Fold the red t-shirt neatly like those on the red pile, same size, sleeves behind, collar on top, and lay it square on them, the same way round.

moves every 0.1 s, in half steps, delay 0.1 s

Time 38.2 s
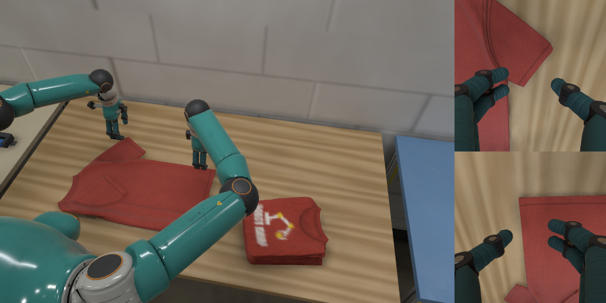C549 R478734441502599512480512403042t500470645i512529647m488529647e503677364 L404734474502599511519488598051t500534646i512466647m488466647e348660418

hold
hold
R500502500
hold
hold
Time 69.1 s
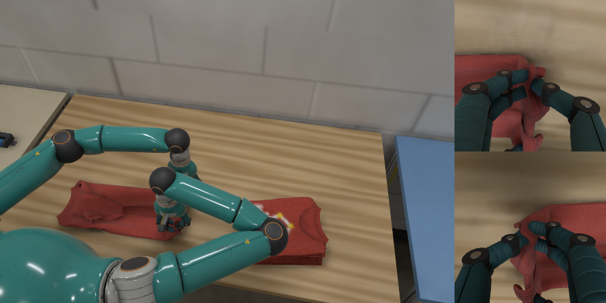C549 R457747385502600500401502514000t500491644i512506644m488508644e522704355 L462748419501600499599498486001t500509643i512491645m488491644e386687414

R472472504498500499500e483478539 L472472504
R472472504498500499500e478470538 L469472504499500497500
R469470504499500497500e477462540 L469470504
R467470503499500497500e473458540 L467470503498500499500
R467468503499500497500e470466540 L467468503499500497500
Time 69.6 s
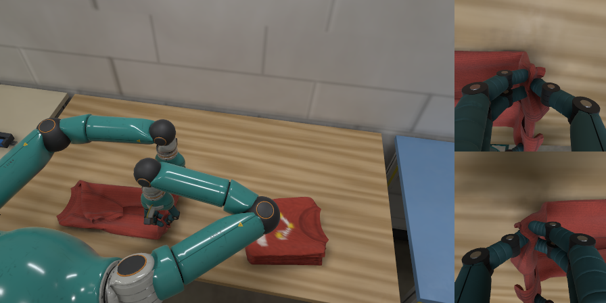C549 R449739386504600499401504514000t500491644i512506644m488508644e517696366 L455740420504600499599496486001t500509643i512491645m488491644e377682420

R467468503499500497500e470464538 L467468503498500496500
R466466505499500494500e467454538 L466468505499500494500
R465466504497500493500e457446539 L465466504499500494500
R465466504498500492500e459444536 L465464504499500494500
R465466504500500493500 L465466504497500493500
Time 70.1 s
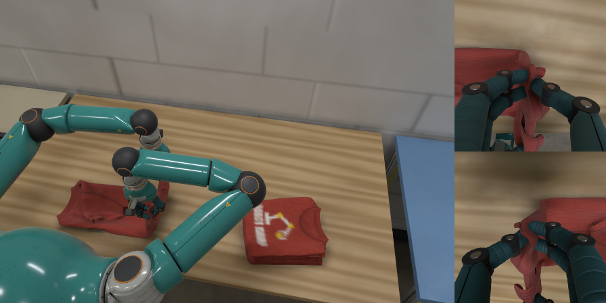C549 R440730387509600498401509514000t500491644i512506644m488508644e507684377 L445731421508600499599492486001t500509643i512491645m488491644e366678425

R463464503500500493500e455444526 L463466503498500492500
R462466505499500494500e453446523 L462468505498500492500
R460468503500500493500e450452523 L459468505500500493500
R457472504498500492500e444448522 L457470504499500494500
R455474505497500489500e436442519 L455474505496500491500
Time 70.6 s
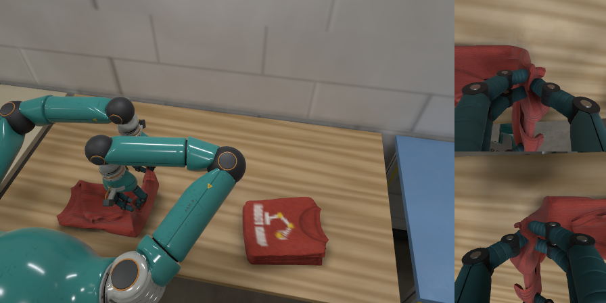C549 R430721388516599498402516514000t500491644i512506644m488508644e495670384 L435721422515599498598484486001t500509643i512491645m488491644e352674429

R452476505498500487500e430444518 L454476506497500486500
R449482506498500487500e426458520 L449482506498500487500
R450488504498500487500e426464517 L449488506498500487500
R452500505498500487500e426468513 L452500505497500486500
R452512505498500487500e425480515 L452510505497500486500
